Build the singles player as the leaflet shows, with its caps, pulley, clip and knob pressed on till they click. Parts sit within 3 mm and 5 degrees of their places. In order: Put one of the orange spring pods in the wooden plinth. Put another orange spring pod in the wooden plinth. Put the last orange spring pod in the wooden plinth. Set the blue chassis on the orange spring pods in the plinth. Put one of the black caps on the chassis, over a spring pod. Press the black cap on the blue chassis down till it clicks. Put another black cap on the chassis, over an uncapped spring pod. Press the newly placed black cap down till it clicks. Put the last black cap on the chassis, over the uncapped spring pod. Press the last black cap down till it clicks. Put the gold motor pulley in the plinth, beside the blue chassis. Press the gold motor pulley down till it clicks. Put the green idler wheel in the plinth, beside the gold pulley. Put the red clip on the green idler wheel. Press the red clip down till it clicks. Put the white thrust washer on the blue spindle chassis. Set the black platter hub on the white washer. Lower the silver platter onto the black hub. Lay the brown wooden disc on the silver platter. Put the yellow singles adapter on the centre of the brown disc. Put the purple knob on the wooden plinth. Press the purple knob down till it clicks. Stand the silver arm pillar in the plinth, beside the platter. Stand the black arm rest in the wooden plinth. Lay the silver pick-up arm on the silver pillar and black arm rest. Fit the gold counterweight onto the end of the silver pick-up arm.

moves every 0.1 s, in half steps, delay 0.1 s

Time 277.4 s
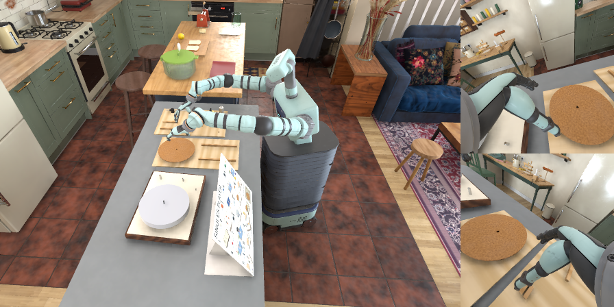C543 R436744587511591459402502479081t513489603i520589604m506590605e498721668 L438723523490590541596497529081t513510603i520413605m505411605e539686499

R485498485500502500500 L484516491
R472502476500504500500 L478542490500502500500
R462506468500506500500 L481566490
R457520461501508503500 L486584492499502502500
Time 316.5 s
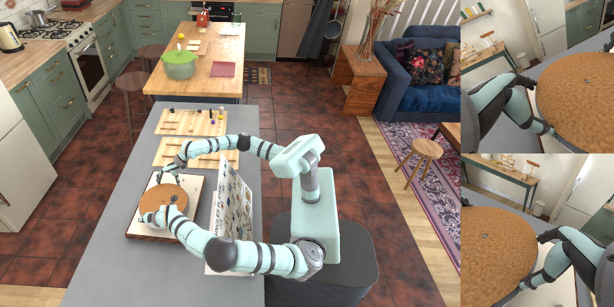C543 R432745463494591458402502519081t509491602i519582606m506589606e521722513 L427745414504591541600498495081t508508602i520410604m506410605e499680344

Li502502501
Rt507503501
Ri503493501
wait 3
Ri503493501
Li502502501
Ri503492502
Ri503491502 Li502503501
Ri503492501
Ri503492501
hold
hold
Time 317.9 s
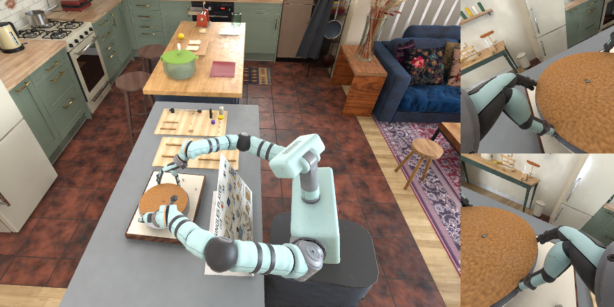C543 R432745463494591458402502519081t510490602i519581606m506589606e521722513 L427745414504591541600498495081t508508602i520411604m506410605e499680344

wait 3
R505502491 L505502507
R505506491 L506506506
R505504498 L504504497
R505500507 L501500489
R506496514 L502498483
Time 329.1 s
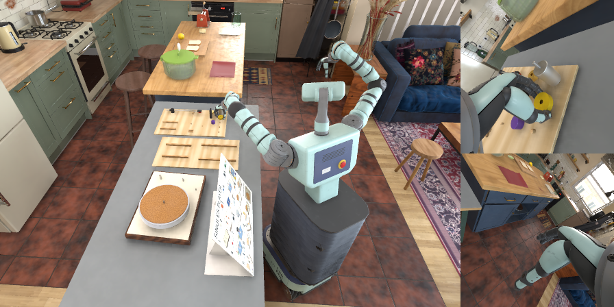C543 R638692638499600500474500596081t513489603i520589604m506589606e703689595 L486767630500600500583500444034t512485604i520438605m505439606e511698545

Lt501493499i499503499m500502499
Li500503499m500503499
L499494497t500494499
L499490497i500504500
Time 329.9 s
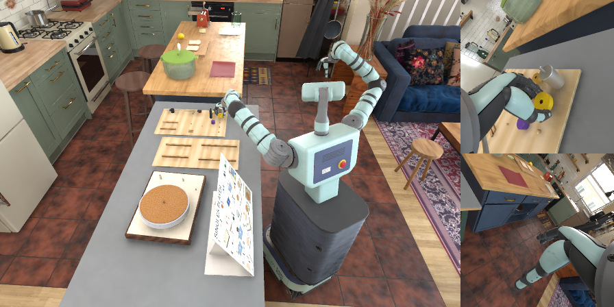C543 R638692638500600500474500596081t513489603i520589604m506589606e703689595 L486762630500600500583500444032t513484604i520439605m506439605e511696544

L496416482500486500500
L493408471500482500500e511454483
L486410454500480500500e497454471
L483418439500480500500e481460456
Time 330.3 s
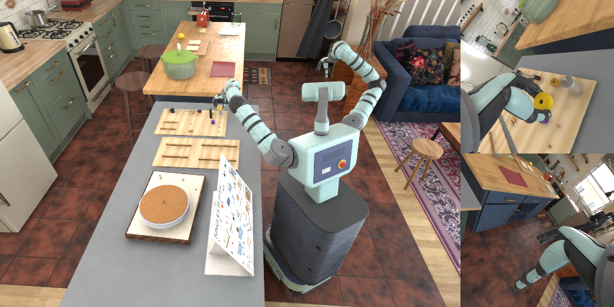C543 R638692638500600500474500596081t513489603i520589604m506589606e703689595 L485744626500600500589500455032t513484604i520439606m506439605e512687541

L476434421498482499500
L472450412498482499500
L471466405498480499500e464478433
L471480405498480499500e463488430
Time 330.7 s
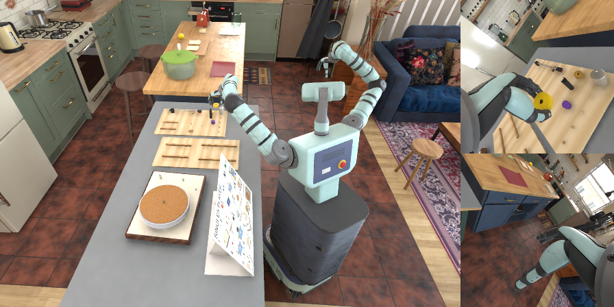C543 R638692638499600500474500596081t513489603i520589604m506589606e703689595 L480731609500600501595500468032t513484604i520439606m506439605e507677527

L474488413498484499500e469494440
L478496427497486501500e470506450
L484498446497490501500e478510465
L489498465498494499500
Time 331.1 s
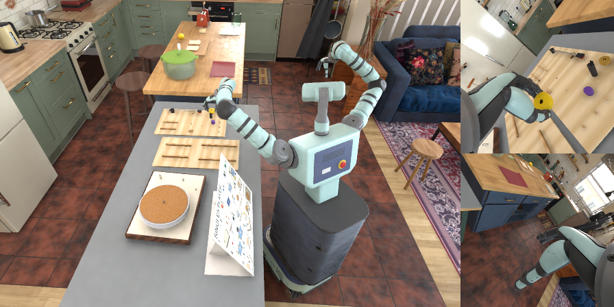C543 R638692637499600500474500596081t513489603i520589604m506589606e703689595 L475729591499600501598501479032t513484604i520439606m506439605e499675512

L496500482498496499500
hold
hold
hold
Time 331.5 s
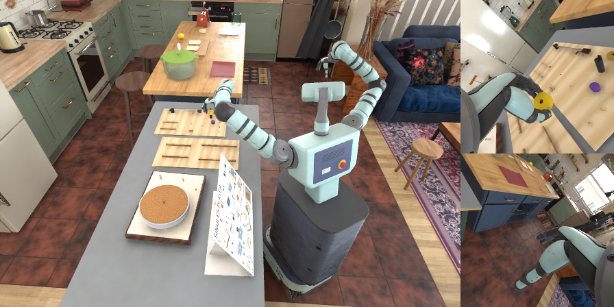C543 R638692638500600500474500596081t513489603i520589604m506589606e703689595 L474729588500600500598500481032t513484604i520439606m506439605e497675508

hold
hold
L501496498
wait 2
B500500501
L501498498 B500502509
B499505523
B498508538
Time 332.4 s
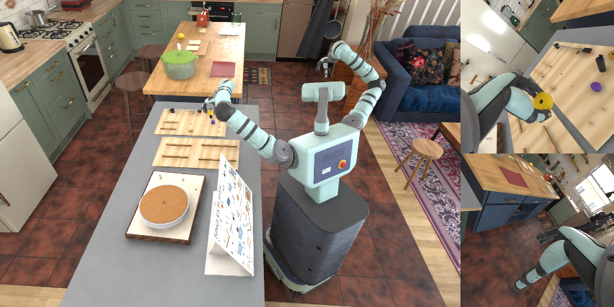C543 R637692638499600500473500596081t513489603i520589604m506589606e702689596 L473729587500600500598500482032t513484604i520439606m506439605e497675507

B497511552
B497513561
B496514566
B496514566
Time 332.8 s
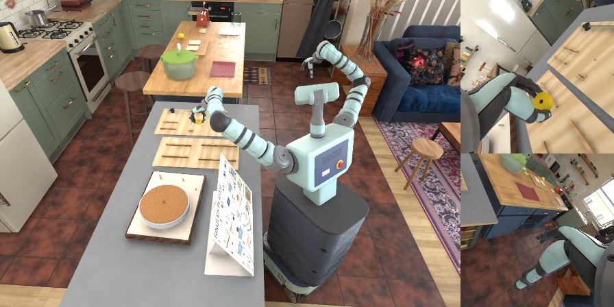C543 R610692635500600499459500591081t513489603i520589604m506589606e682689603 L456729560500600500600500497032t513484604i520439606m506439605e492675485

B497513561
B497511552
B498508540
B499505525
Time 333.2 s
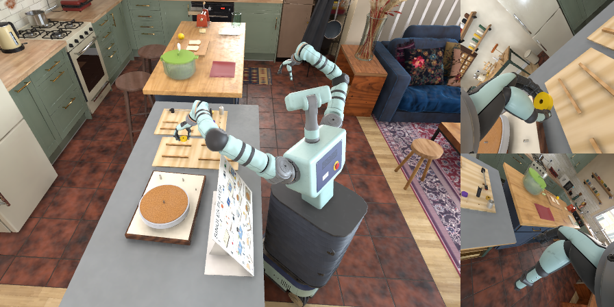C543 R579692626500600500443500582081t513489603i520589604m506589606e655689609 L441729524500600500599500516032t513484604i520439606m506439605e491675457

B500502512
B500502512
B501506525
B501509541
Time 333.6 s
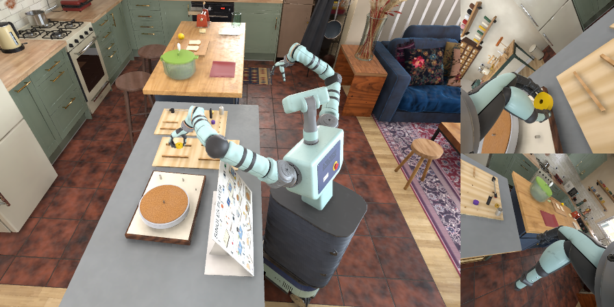C543 R570692623500600499438500578081t513489603i520589604m506589606e647689610 L439729513500600500598500521032t513484604i520439606m506439605e491675449

B502512554
B502514563
B502514567
B502514565
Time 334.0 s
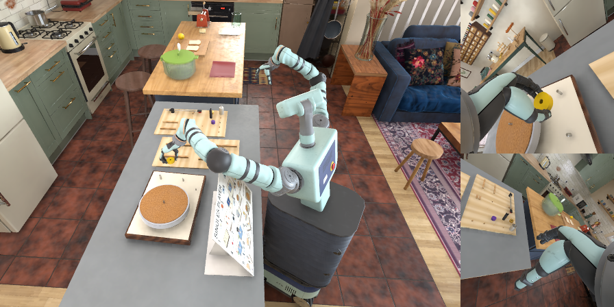C543 R544692611500600499426500567081t513489603i520589604m506589606e622689610 L431730482500600500593500537032t513484604i520439606m506439605e494675427

B502513559
B501510549
B501507536
B501504520
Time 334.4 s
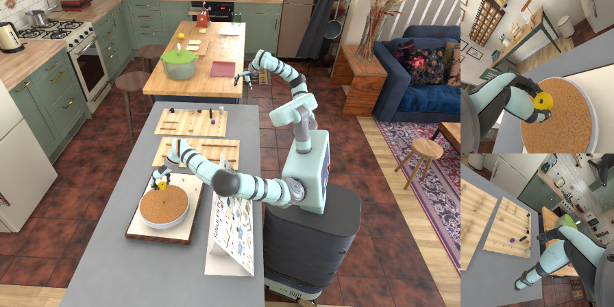C543 R518692592500600500415500553081t513489603i520589604m506589606e595689606 L430730445500600500585500553032t513484604i520439606m506439605e502675402

hold
hold
hold
L503496499
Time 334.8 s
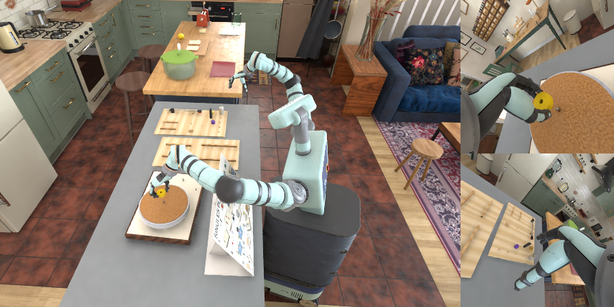C543 R513692589500600499413500550081t513489603i520589604m506589606e589689604 L431729438500600500583500556032t513484604i520439606m506439605e504675398

hold
hold
hold
hold
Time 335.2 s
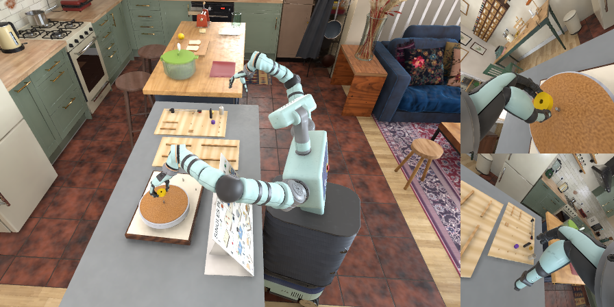C543 R513692589500600499413500550081t513489603i520589604m506589606e589689604 L431729438500600500583500556032t513484604i520439606m506439605e504675398

L503508499
L502522496
L502532496
L504536497
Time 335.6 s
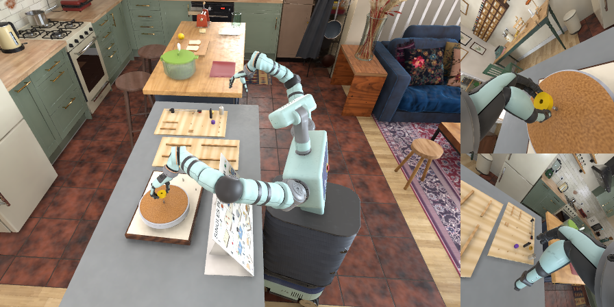C543 R513692589500600499413500550081t513489603i520589604m506589606e590689604 L431732438500600499583500556032t513484604i520439606m506439605e503676398

L504528497
L501518498
L503508499
hold
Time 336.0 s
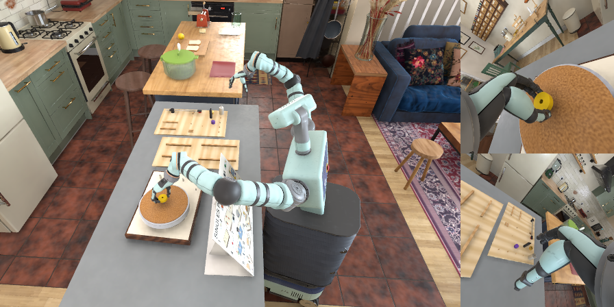C543 R513692589500600499413500550081t513489603i520589604m506589606e590689604 L431739438500600500583500556032t513484604i520439606m506439605e502678398

hold
hold
L502500496502500501500
L502504496504500502500
L504506497504500502500
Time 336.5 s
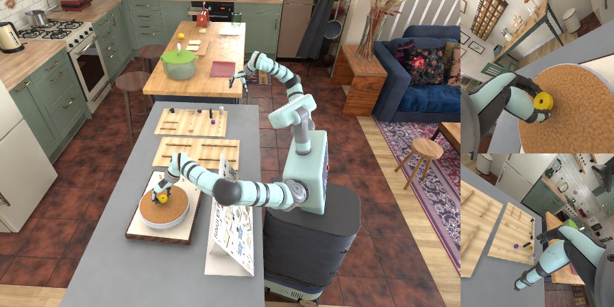C543 R513692589500600499413500550081t513489603i520589604m506589606e590689604 L431740438500600500583500556032t513484604i520439606m506439605e502679397

L504506497
L504506497
L503506499
L501504498
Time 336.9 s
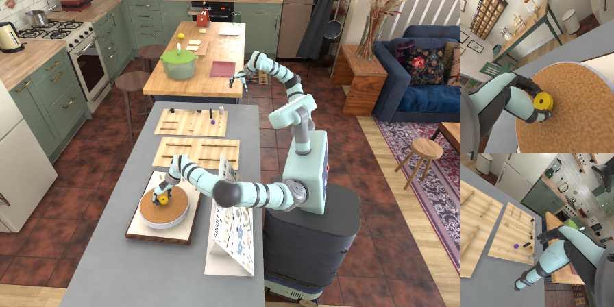C543 R513692589500600499413500550081t513489603i520589604m506589606e590689604 L431742438499600502583500556032t513484604i520439606m506439605e502679396

L501502498
hold
hold
L503500499502500501500
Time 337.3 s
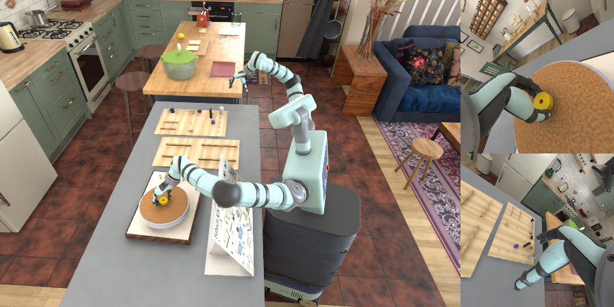C543 R513692589500600499413500550081t513489603i520589604m506589606e590689604 L431743438499600502583500556032t513484604i520439606m506439605e501680396

L503504499t500496499i500503499m500502500
L503504499t500498500i500501500m500501500
L503504499t500501500i500499500m500499500
Lt500501500i500498500
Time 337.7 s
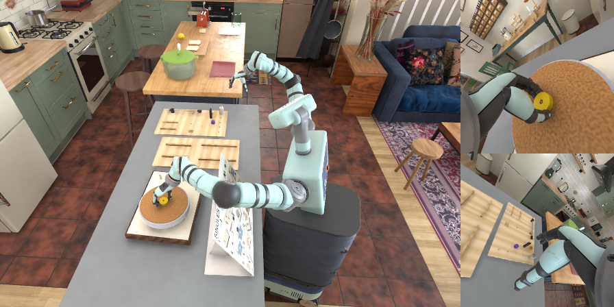C543 R513692589500600499413500550081t513489603i520589604m506589606e590689604 L431744438499600502583500556033t512485604i520438605m506439605e501680396

Lt500502500i500498500m500498500
Lt500502500i500497500m500497500
R500496500t500503501i500498501m500498500 L502494496502500501500t500504500i500496500m500496500
R492498507t500508501i500492501m500492499 L502484496t500502500i500496500m500496500
R479498514500502500500t500512501i500488501m500489500 L503472499500502500500
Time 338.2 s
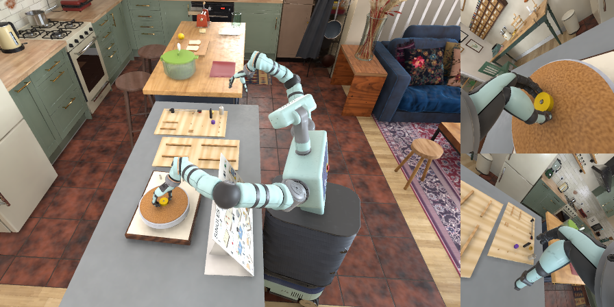C543 R513692589500600499413500550081t513490603i520589604m506589606e589689604 L431744438499600503583500556039t512487604i520435605m506436605e501680396

R463500526500504500500t500512500i500488500m500489500 L503452499500508500500
R449506536502504501500t500511500i500490500m500488500 L503434499500516500500
R435518545502504501500t500512500i500489500m500488500 L506418497498524499500
R428530550502506501500t500507500i500489500m500488500 L511404497497530501500
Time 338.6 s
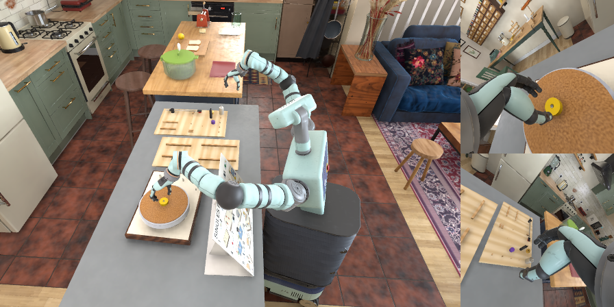C543 R503694596500600499415501552054t513506605i520572606m505573605e583690604 L432732438499600503588500548043t512488604i520432605m506433605e504678394

R429544548502506501500t500505500i500496500m500495500 L516400495499530502500
R435556545501506503500t500504500i500497500m500496500 L523402494500530500500i500501500e526482482
R444568540501506503500i500498500 L532406492498532499500
R452576535502506501500 L541408490498532499500
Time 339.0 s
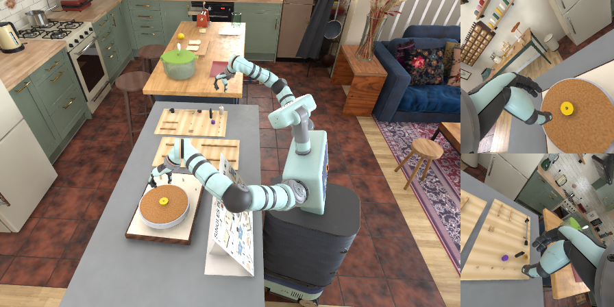C543 R487705607501600499417501556039t513513605i520565606m505564605e572695603 L435711437499600502597500526043t512488604i520433605m506433605e510675388

R460584528504506502500t501512498i499493499m500493498 L552420487498530499500
R467590523503506504500t500501500i500499500m500500499 L559434487498528499500e523506469
R474594518501506503500t500499500i500501500m500501500 L562452486498526499500e517516468
R481596515502506501500m500503501 L560468485498522499500e514520469
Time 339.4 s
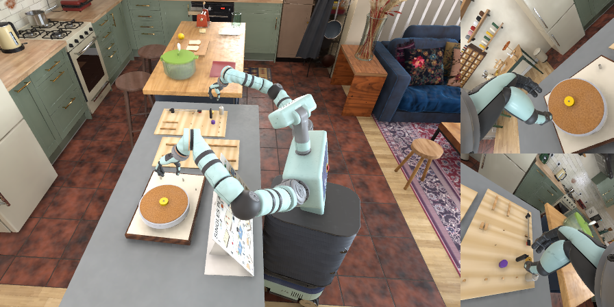C543 R478724613500600500420501560030t513519604i520561605m505561604e568704604 L447695434499600501600501503043t512488604i520433605m506433605e516674381

R486594509502506501500 L554480488499516497500e514516474
R490590506499506502500i500501500 L544490490499514497500
R495580504499506502500 L533494493501510498500
R499570502 L523496494501506498500
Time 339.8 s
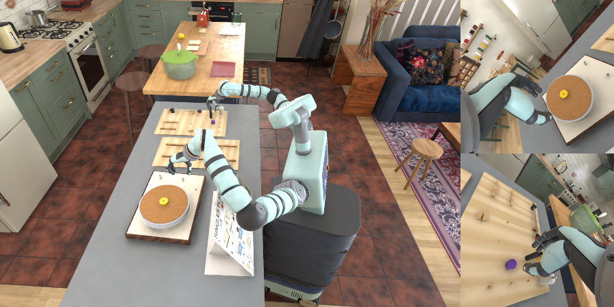C543 R475745615500600500423500563034t513516604i520563605m505563605e567713605 L457692432499600500599501490043t512488604i520433605m506433605e520678374

R500556500502504501500
R500544500 L505498498e492506502
R501530498
R503518499
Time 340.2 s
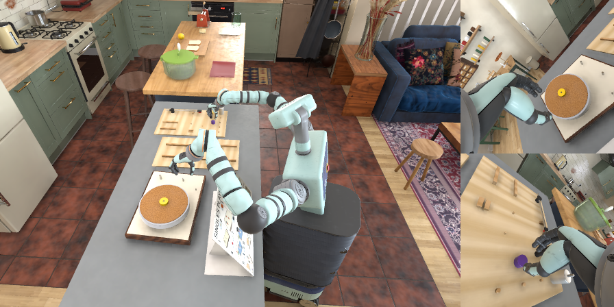C543 R475758616500600500424500565035t513516604i520563605m505563605e568718605 L459692432500600500599500488043t512488604i520433605m506433605e521680372

R503506499
hold
hold
hold
hold
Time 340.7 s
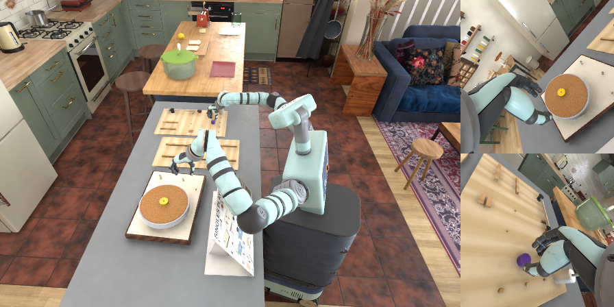C543 R475760616500600500424500565035t513516604i520563605m505563605e568720605 L459692432500600501599500488043t512488604i520433605m506433605e521680372

hold
R502498501
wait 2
R503496499
hold
R503498499
R503510499
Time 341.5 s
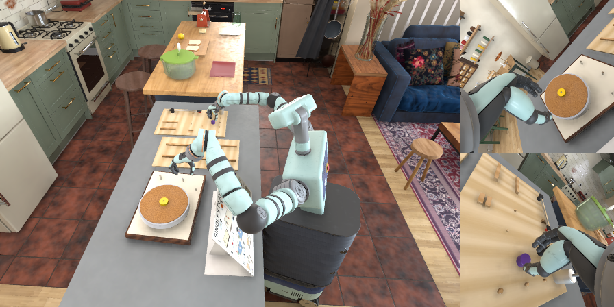C543 R475760616500600500424500565035t513516604i520563605m505563605e568720605 L459692432500600501599500488043t512488604i520433605m506433605e521680372

R502522496
R502524496
R503518499t500503500i500497500m500497500
R503510499498500499500t500505500i500495500m500495500
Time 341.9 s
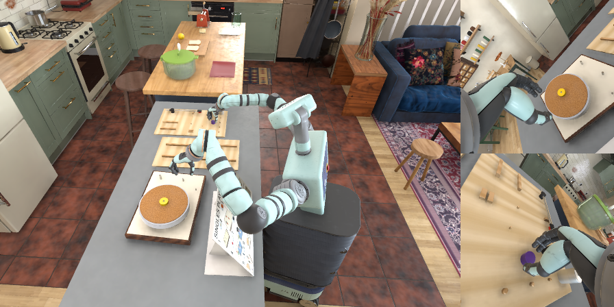C543 R475764616500600500424500565035t513516604i520563605m505563605e568722605 L459692432500600501599500488043t512488604i520433605m506433605e521680372

R503502499i500495500m500495500
Rt500504500i500495500m500495500
Rt500504500i500494500m500495500
Ri500494500m500495500
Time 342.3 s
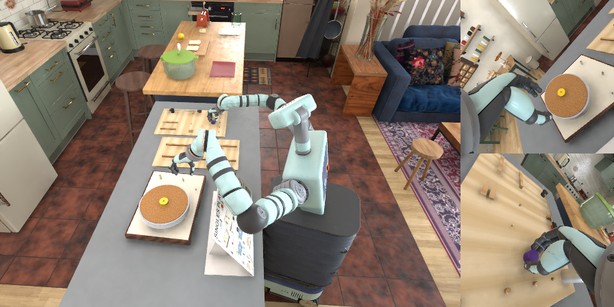C543 R475766616500600500424501565024t513521604i520558605m505557605e568722605 L459692432500600501599500488043t512488604i520433605m506433605e521680372

Rt500499500i500498500m500499500
Rt500504499i500498499m500498499
Rt500507499
Rt500508499i500497499m500497499
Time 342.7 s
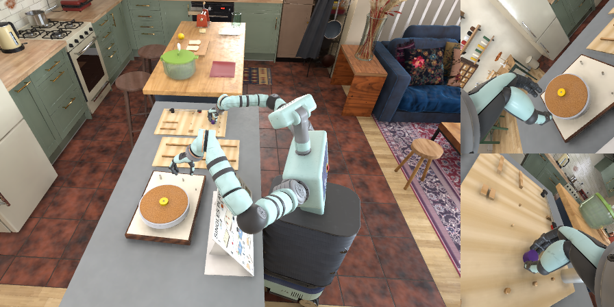C543 R475766616500600500424501565022t513520605i520554606m505555606e568722605 L459692432500600501599500488043t512488604i520433605m506433605e521680372

hold
hold
R503494499t501506499
R503490499
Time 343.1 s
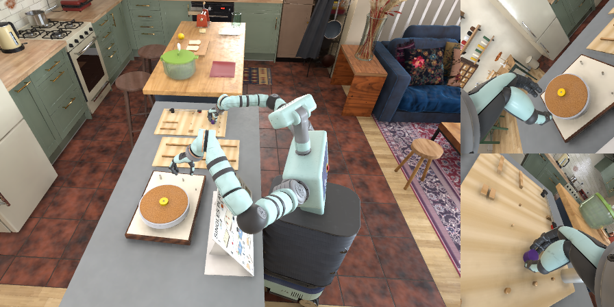C543 R475766616500600500424501565021t513522605i521555605m506555605e568722605 L459692432500600501599500488043t512488604i520433605m506433605e521680372

R501478498
R501464498
R501446489500490500500
R499434472502478501500
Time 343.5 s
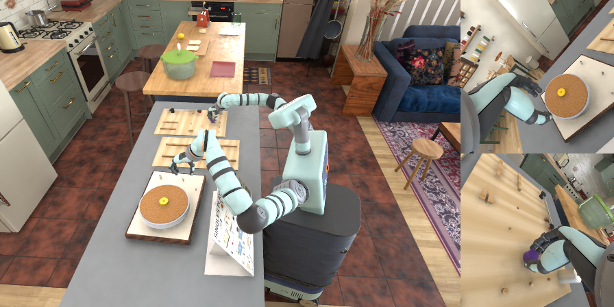C543 R475762616500600500424501565021t513522605i521555605m506555605e568721605 L459692432500600501599500488043t512488604i520433605m506433605e521680372

R498448440500470500500
R494468410500466500500
R492484396500464500500
R492494392498462499500e480500491
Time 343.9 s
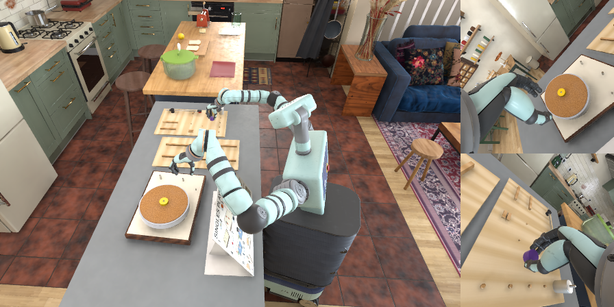C543 R474752603500600500412500548021t513522605i521555605m506555605e567717605 L460692432500600501599500488043t512488604i520433605m506433605e521680372

R492498393498462499500
R492498393500464500500
R492496392499464502500
R492496392497462501500
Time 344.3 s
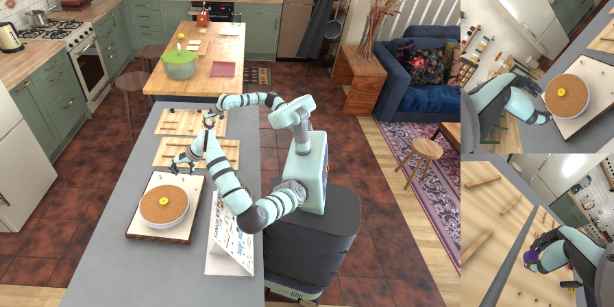C543 R471751580500600501402500521021t513522605i521555605m506555605e563718603 L459692432500600501599500488043t512488604i520433605m506433605e521680372

R492498392498462499500
R493498394498464499500
R493496394498464499500
R493496394499464502500
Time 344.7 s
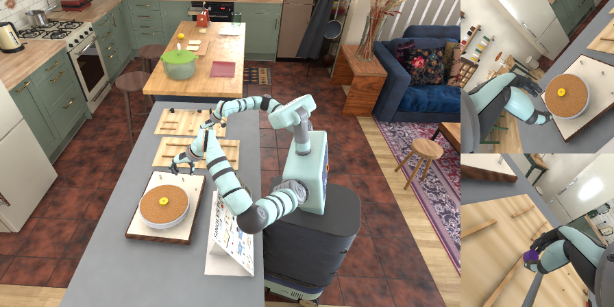C543 R469751556500600500400500493021t513522605i521555605m506555605e554720598 L459692431500600501599500488043t512488604i520433605m506433605e521680372

R493496394499464502500
R493496394500462500500
R493498394500462500500
R492498393497464501500
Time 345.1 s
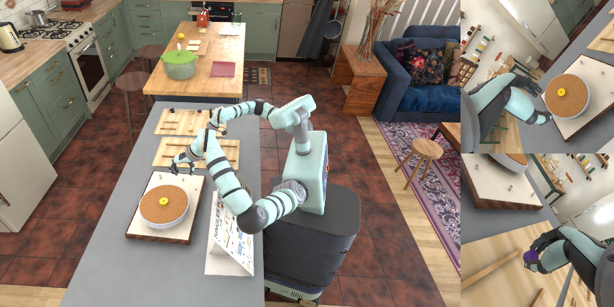C543 R467751532500600501406501465021t513522605i521555605m506555605e543722589 L459692431500600501599500488043t512488604i520433605m506433605e521680372

R493498394497464501500
R495496395500464500500
R494496397500464500500
R492496396499464502500
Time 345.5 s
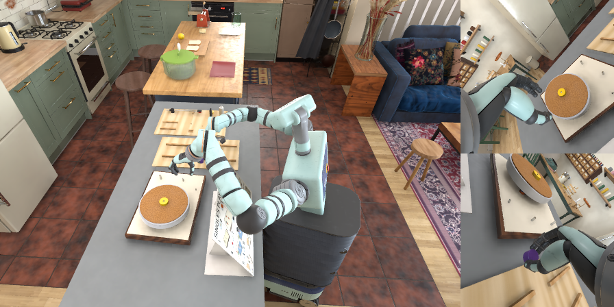C543 R465751508501600500420501440021t513522605i521555605m506555605e532723575 L459692431500600501599500488043t512488604i520433605m506433605e521680372

R494496397499464502500
R494496401499466502500
R495496411499470502500
R498496424499474502500
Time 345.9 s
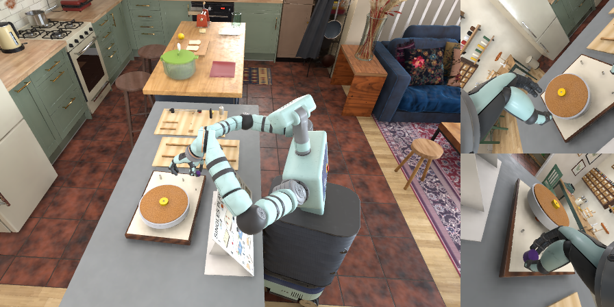C543 R463751485501600501439501421021t513522605i521555605m506555605e524724556 L459692431500600501599500488043t512488604i520433605m506433605e521680372

R497496437499478502500
R499498452497482501500
R501504473499490502500
R503508490
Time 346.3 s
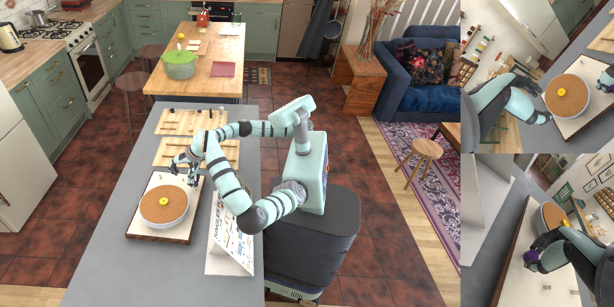C543 R462751470501600500454501411021t513522605i521555605m506555605e521723541 L459692431500600501599500488043t512488604i520433605m506433605e521680373

R503506499499500502500
hold
hold
hold
